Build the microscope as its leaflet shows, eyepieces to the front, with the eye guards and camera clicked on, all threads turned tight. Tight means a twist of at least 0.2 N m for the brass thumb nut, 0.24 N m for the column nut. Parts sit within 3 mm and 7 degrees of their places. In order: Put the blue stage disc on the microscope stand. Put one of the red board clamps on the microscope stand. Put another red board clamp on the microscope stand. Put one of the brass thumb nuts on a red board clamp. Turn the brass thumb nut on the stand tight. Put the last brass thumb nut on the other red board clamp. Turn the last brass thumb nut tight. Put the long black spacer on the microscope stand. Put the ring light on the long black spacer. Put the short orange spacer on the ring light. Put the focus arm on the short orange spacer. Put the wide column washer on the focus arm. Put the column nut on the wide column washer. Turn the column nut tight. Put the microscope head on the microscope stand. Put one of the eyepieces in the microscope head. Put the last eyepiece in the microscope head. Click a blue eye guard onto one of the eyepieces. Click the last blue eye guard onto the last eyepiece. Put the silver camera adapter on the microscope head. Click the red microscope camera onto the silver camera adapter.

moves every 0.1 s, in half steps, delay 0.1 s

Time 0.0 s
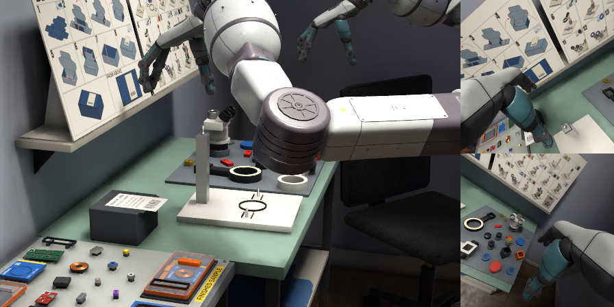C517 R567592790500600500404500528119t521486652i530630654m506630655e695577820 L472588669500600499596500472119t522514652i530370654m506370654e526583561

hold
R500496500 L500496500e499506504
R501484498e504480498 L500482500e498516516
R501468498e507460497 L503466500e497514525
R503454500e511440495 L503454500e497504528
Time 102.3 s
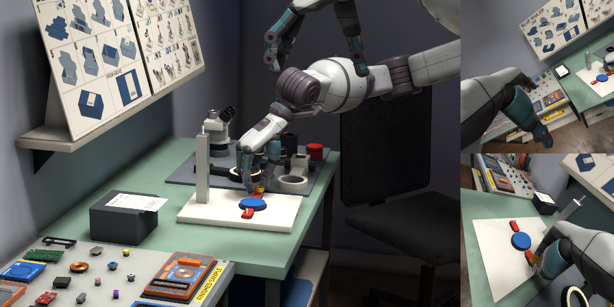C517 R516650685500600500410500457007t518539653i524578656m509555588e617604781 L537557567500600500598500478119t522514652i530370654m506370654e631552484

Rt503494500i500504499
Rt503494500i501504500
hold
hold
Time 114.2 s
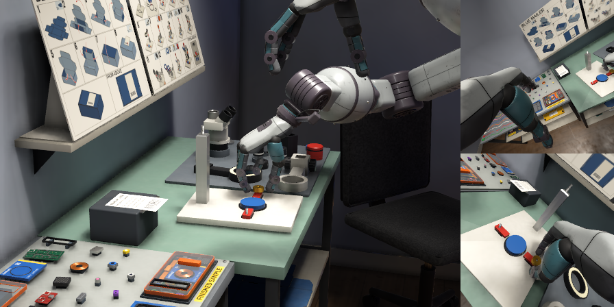C517 R517651684501600500401501488018t522531653i523585655m509554593e616615773 L538557567500600500598500478119t522514652i530370654m506370654e632552484

R500500500497446500500
R500500500497450500500
R499500502498452499500
R499500502498454499500
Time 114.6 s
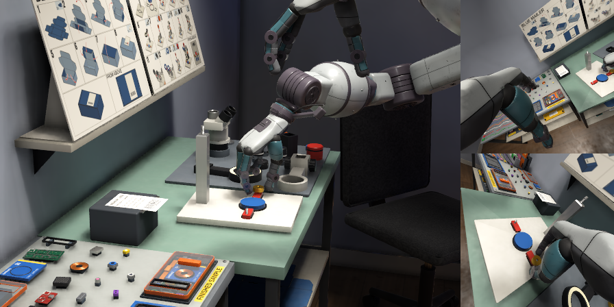C517 R517651684500600501412501453018t522531653i523585655m509554593e618610778 L538557567500600500598500478119t522514652i530370654m506370654e632552484

R500500500498454499500
R500500500498454499500
R500500500498454499500
R500500500498456499500
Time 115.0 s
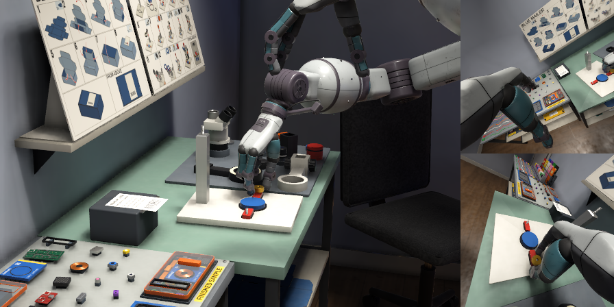C517 R517651684501600501432501427018t522531653i523585655m509554593e617607779 L538557567500600500598500478119t522514652i530370654m506370654e631552484

R500500500498452499500
R501500498500446500500
R502500497500442500500
R502500497500516500500
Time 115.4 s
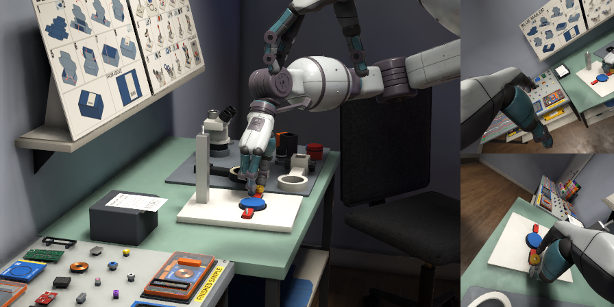C517 R515651685499600501460500408020t522531653i522588655m509554593e613605777 L537557567500600500598499478119t522514652i530370654m506370654e631552484

R508500496500538497500i501495499
hold
hold
hold
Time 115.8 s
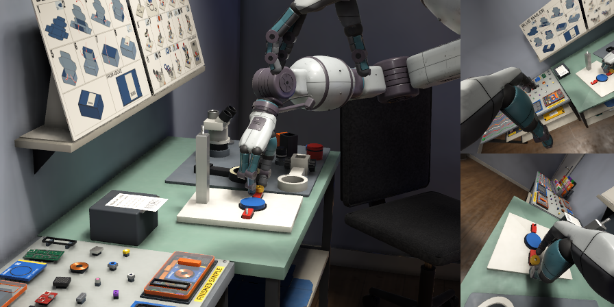C517 R516650685500600500450500414018t522531653i523585654m509554593e614605778 L538556567500600500598500479119t522514652i530370654m506370654e632552484

R498502499500502500500t499496500i499504500
R500500500500506500500t500493500i499508500
R502500501500510500500t500490500i499512500
R502500501500510500500t500493500i499508500
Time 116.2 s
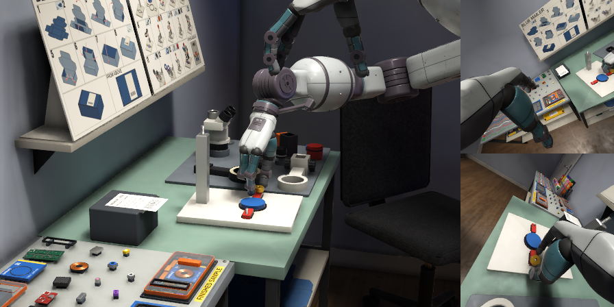C517 R516650685500600500448500415026t521526653i522590654m509554593e614605778 L537557567500600500598499478119t522514652i530370654m506370654e631552484

R500500500500508500500i499503500
R498500499500508500500
R500500500500510500500
R500500500500510500500
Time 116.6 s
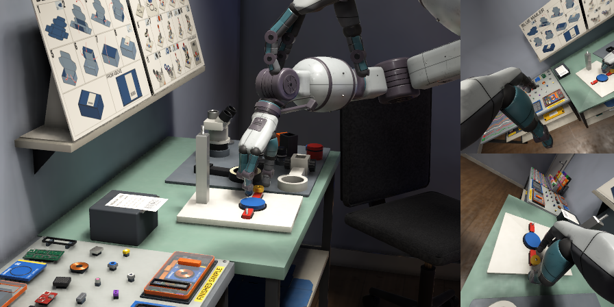C517 R516650685500600500442500418034t521521653i521595654m509554593e615606778 L537557567500600500598500478119t522514652i530370654m506370654e631552484

R500500500500508500500
hold
hold
hold
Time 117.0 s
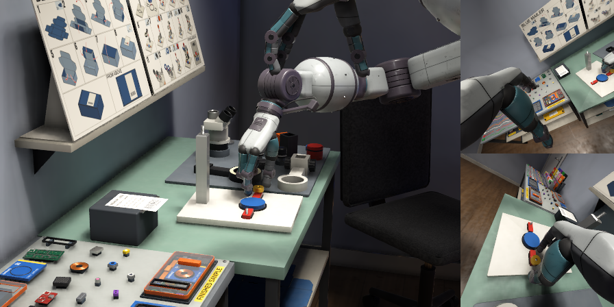C517 R516651685501600500438501421034t521521653i521595654m509554593e616606779 L538557567500600500598500478119t522514652i530370654m506370654e631552484

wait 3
R500500500500492500500
R500500500500474500500
R501500498500458500500
R501500498500450500500
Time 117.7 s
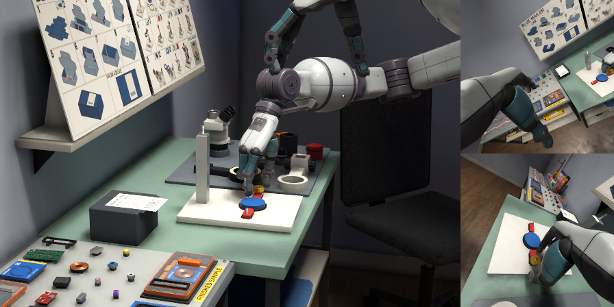C517 R516651685501600500442500419034t521521653i521595654m509554593e615606778 L538557567500600500598500478119t522514652i530370654m506370654e631552484

R501500498500448500500
R501500498501446498500
R500500500501444498500
R500500500501444498500
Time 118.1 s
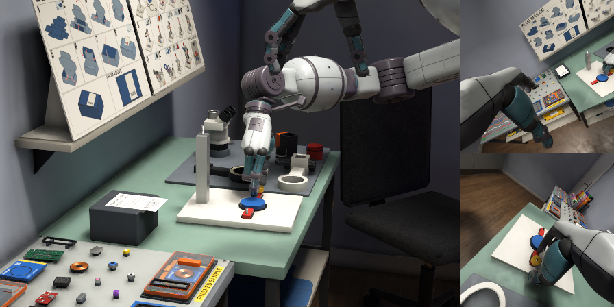C517 R517651685500600501478501402034t521521653i521595654m509554593e610605773 L538557567500600500598500478119t522514652i530370654m506370654e631552484

R500500500501444498500
R500500500501444498500
R498500499501444498500
R500500500501444498500
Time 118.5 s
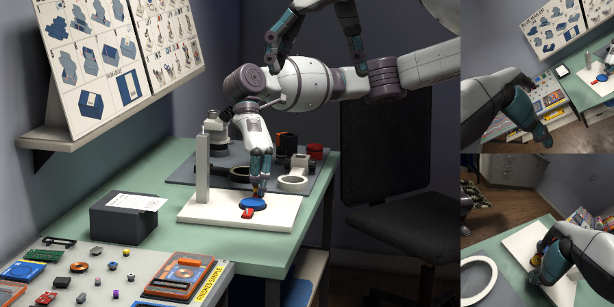C517 R517650684500600500518500402034t521521653i521595654m509554593e602603765 L538557567500600500598500478119t522514652i530370654m506370654e631552484

R500500500501444498500
R500500500503444500500
R498500499503444500500
R498500499503448500500
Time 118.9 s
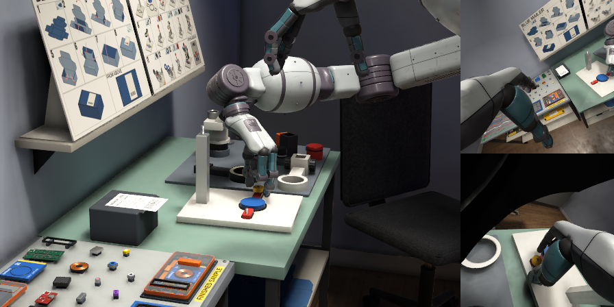C517 R517650684500600500554500416034t521521653i521595654m509554593e595600756 L538557567500600500598500478119t522514652i530370654m506370654e631552484

R500500500503466500500
R500500500503486500500
hold
hold
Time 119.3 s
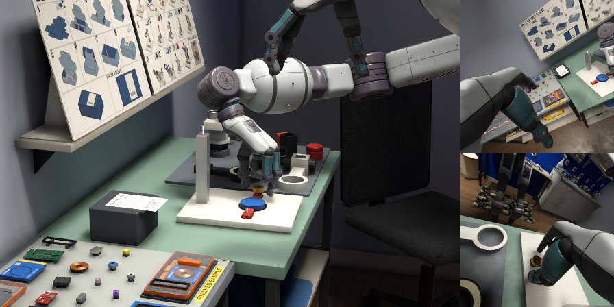C517 R517651684500600500574500432034t521521653i521595654m509554593e590598750 L537557567500600500598499478119t522514652i530370654m506370654e631552484

R502500501
hold
hold
hold
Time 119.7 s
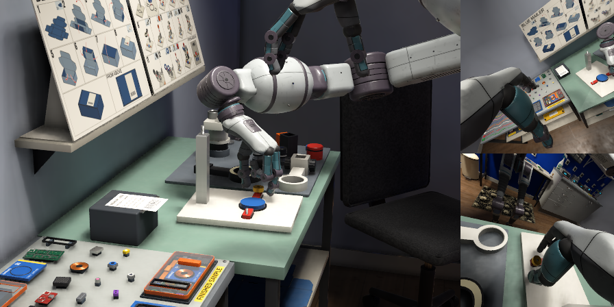C517 R517650684500600501574501432034t521521653i521595654m509554593e590598750 L538557567500600500598500478119t522514652i530370654m506370654e631552484

Rt500503500i500499500
Rt500506500i500496500
hold
Rt500504500i500496500
Rt500504500i500496500
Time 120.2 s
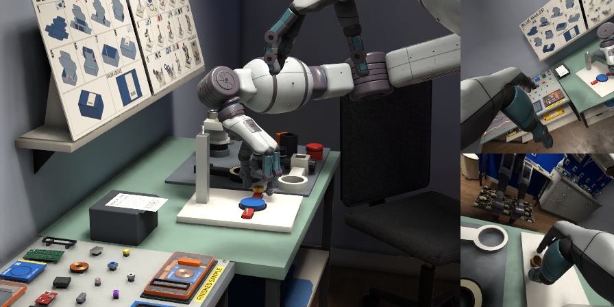C517 R517650684500600501573501432027t521526653i522592654m509554593e590598750 L538557567500600500598500478119t522514652i530370654m506370654e631552484

Ri501496500
Rt500504500i501496500
Rt500504500i500496500
Rt500504500i500496500
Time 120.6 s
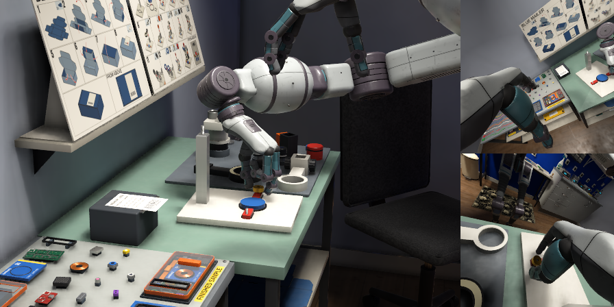C517 R517650684500600501573501432020t522530653i523587654m509554593e590598750 L538557567500600500598500478119t522514652i530370654m506370654e631552484

Rt500504500i500496500
Rt500504500i501496500
Rt500504500i501496500
Rt499504500i500496500
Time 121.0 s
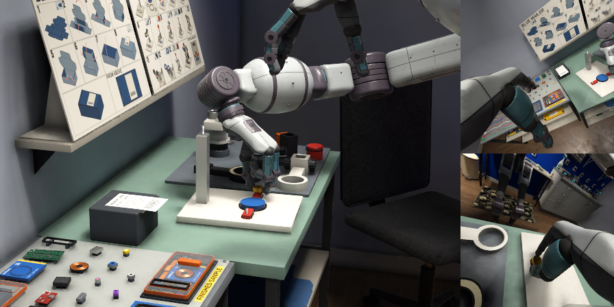C517 R517650684500600501573501432013t522535653i523582655m509554593e590598750 L538557567500600500598500478119t522514652i530370654m506370654e631552484

Rt500504500i500496500
Rt500504500i500501500
Rt500502499i500498499
R500502500t501506498i501494498m500500497
Rt501509497i502490498m500499496
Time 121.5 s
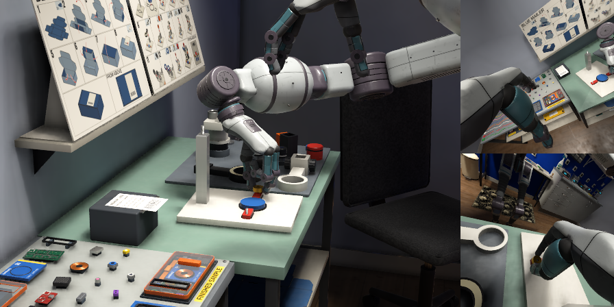C517 R517650685500600501573501432009t521538653i523581654m509554593e590597750 L538557567500600500598500478119t522514652i530370654m506370654e631552484

Rt501509498m500499496
Ri501491498m500500496
Rm500500496
Rt500506499i500494499m500500496
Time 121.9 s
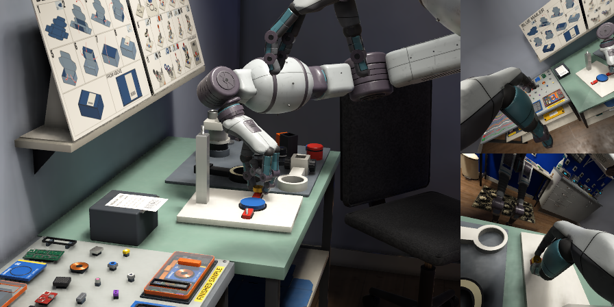C517 R517650684500600501573501432008t522539653i524579654m509554587e590598750 L538557567500600500598500478119t522514652i530370654m506370654e631552484

Rt500504499i500496499m500500496
Rm500500496
hold
Rm500501498
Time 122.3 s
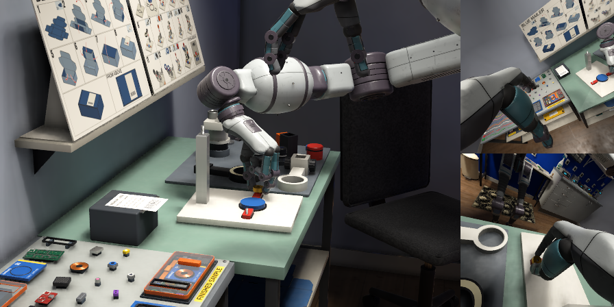C517 R517650684500600501573501432008t521538653i523580655m509554582e590598750 L538557567500600500598500478119t522514652i530370654m506370654e631552484

hold
hold
R500500500500514500500
R500500500500542500500
R500500500500562500500
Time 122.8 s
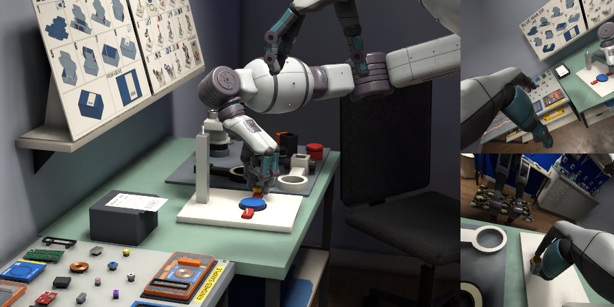C517 R517650684500600501569501427009t521538653i523580654m509555581e591598750 L537557567500600500598500478119t522514652i530370654m506370654e631552484

R502500501499570502500t501506499i501495499
R500500500497572500500i501494499m500501499
R500502500497572500500t502508498i501493498m500501498
R500500500497570500500t502508498i501492498
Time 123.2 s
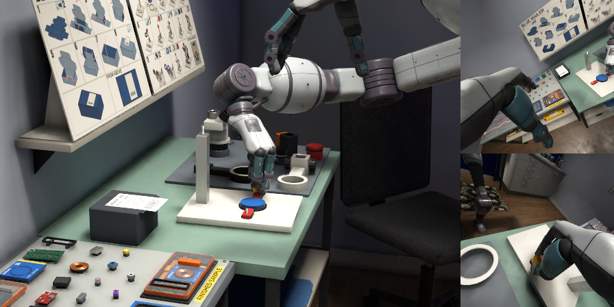C517 R517650684501600501527501404009t521538653i524579655m509556580e599604760 L538557567500600500598500478119t522514652i530370654m506370654e632552484

R500500500499570502500t502510497i501492498
R500500500499574502500
R500500500499576502500
R502500501499572502500
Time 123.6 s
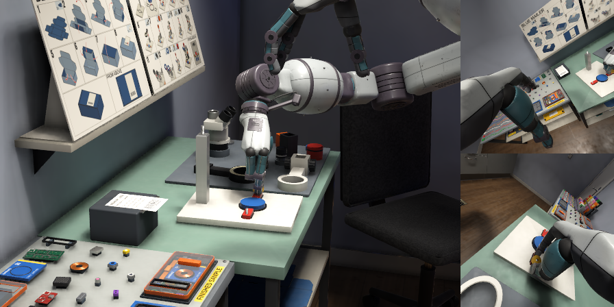C517 R517650684501600501476501403008t521539653i524579654m509556579e609608770 L538557567500600500598500478119t522514652i530370654m506370654e632552484

R502500501499562502500
R500500500499556502500
R500500500499554502500
R500500500500552500500
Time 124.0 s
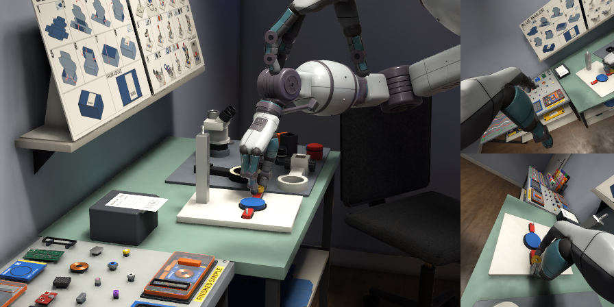C517 R517651684501600500437501422008t521539653i524579654m509556579e616611776 L538557567500600500598500478119t522514652i530370654m506370654e632552484

R500500500502552501500
R500500500502552501500
R500500500502550501500
R500500500500550500500
